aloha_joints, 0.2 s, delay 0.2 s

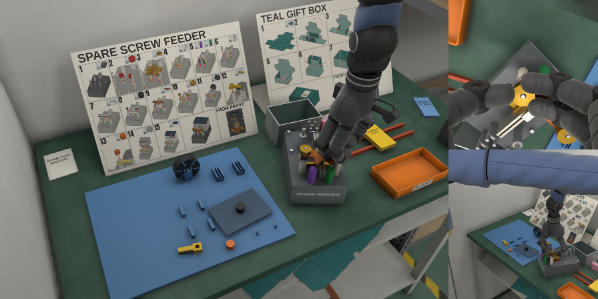R joints 84 67 -112 121 -67 -16 54, 539 -420 135, 0 0 -100, 6 100 0, 9, tips 0 -20 158, 15 7 156, -15 16 161. Torso joints 897. Base. Camera 268 198 734, 52 -51 -69, -69 -72 0
[1.465, 1.173, -1.951, 2.111, -1.176, -0.282, 0.951, 0.06, 0.000, -0.020, 0.158, 0.015, 0.007, 0.156, -0.015, 0.016, 0.161, 0.897, 0.000, 0.000, 0.000]

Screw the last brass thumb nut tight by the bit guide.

[1.480, 1.168, -1.969, 2.105, -1.170, -0.274, 1.038, 0.00, 0.000, -0.006, 0.151, 0.015, 0.002, 0.155, -0.015, -0.003, 0.151, 0.897, 0.000, 0.000, 0.000]
